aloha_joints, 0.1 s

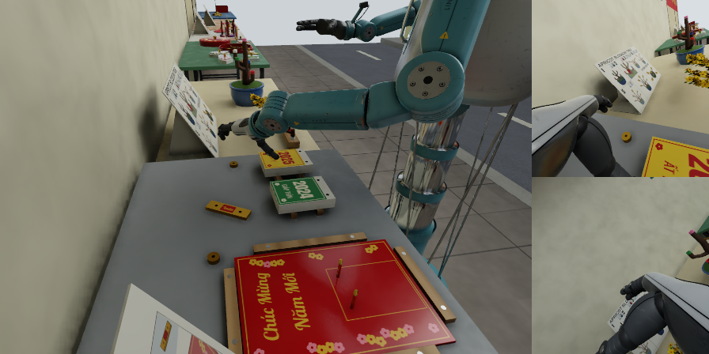R joints 34 52 -65 102 -133 -17 -84, 464 -94 340, 7 100 3, 100 -7 1, 96, tips 15 -12 123, 21 106 124, 4 106 125. L joints -7 32 1 85 65 -34 -14, 420 350 78, 16 -37 -92, -99 -5 -15, 96, tips 15 36 106, 21 -130 107, 4 -130 108. Torso joints 475. Base. Camera -23 948 459, 46 -71 -54, -84 -55 0
[-0.122, 0.562, 0.009, 1.490, 1.138, -0.599, -0.246, 1.00, 0.015, 0.036, 0.106, 0.021, -0.130, 0.107, 0.004, -0.130, 0.108, 0.592, 0.903, -1.130, 1.784, -2.329, -0.292, -1.465, 1.00, 0.015, -0.012, 0.123, 0.021, 0.106, 0.124, 0.004, 0.106, 0.125, 0.475, 0.000, 0.000, 0.000]

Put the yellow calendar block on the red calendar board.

[-0.009, 0.577, -0.011, 1.423, 1.213, -0.865, -0.436, 1.00, 0.015, 0.036, 0.106, 0.021, -0.130, 0.107, 0.004, -0.130, 0.108, 0.592, 0.902, -1.134, 1.780, -2.331, -0.296, -1.464, 1.00, 0.015, -0.012, 0.123, 0.021, 0.106, 0.124, 0.004, 0.106, 0.125, 0.476, 0.000, 0.000, 0.000]
